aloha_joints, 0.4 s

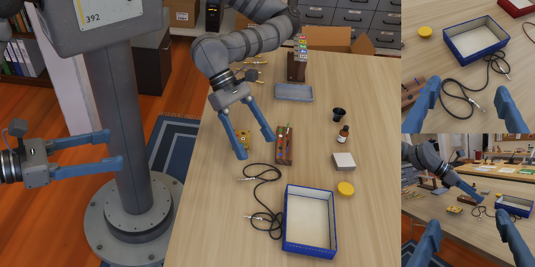R joints 11 32 6 111 -102 99 -93, 460 -173 204, 14 97 -18, 98 -12 13, 82. L joints 54 41 -74 129 55 -117 -59, 542 159 103, 73 8 -67, 11 -99 0, 82. Camera 976 -288 742, -59 39 -70, 54 84 1
[0.940, 0.723, -1.284, 2.255, 0.960, -2.037, -1.038, 0.66, 0.186, 0.559, 0.097, 1.945, -1.779, 1.720, -1.629, 0.66]

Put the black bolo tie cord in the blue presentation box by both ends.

[0.931, 0.731, -1.294, 2.244, 0.928, -1.996, -1.057, 0.55, 0.312, 0.420, -0.129, 1.925, -2.115, 1.532, -1.321, 0.55]
